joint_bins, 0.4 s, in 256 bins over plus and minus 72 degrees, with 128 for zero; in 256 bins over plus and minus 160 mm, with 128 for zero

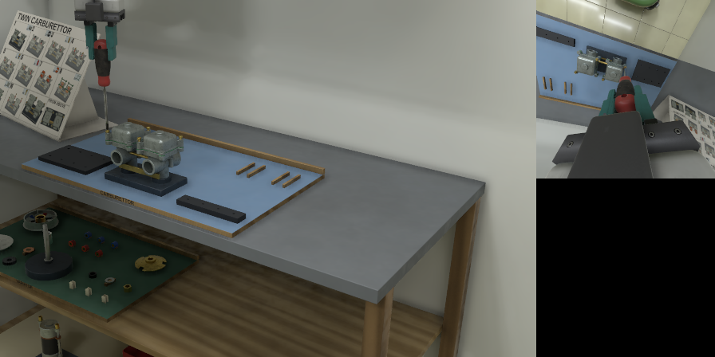R joints -78 81 86 136 -87 -100 96, 592 64 305, 0 0 -100, -45 89 0, 31. Torso joints 593. Base. Camera -581 -1080 705, 78 48 -39, 53 -85 2

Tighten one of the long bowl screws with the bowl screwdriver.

129 128 128 128 128 129 40 59 129 128 128 128
